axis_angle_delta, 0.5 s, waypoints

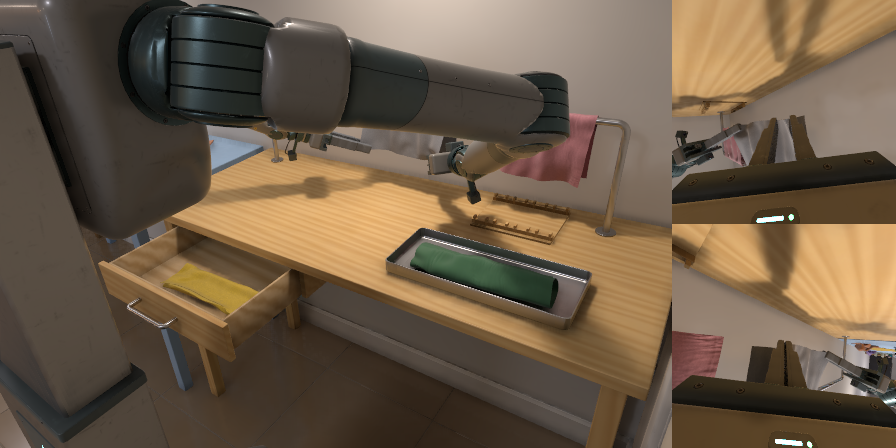R 828 -114 920, 64 67 -37, -72 69 0, 2. L 833 111 926, 64 -67 -37, 72 69 0, 23. Base. Camera -278 -656 1419, 68 55 -48, 59 -80 -8

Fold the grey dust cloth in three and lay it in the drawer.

right position: 0.0 0.0 0.0; gripper: 0.3
left position: 0.0 0.7 0.1; rotation: 0.22 0.97 -0.08 0.1; gripper: 0.9
base: 0.0 0.0 0.0
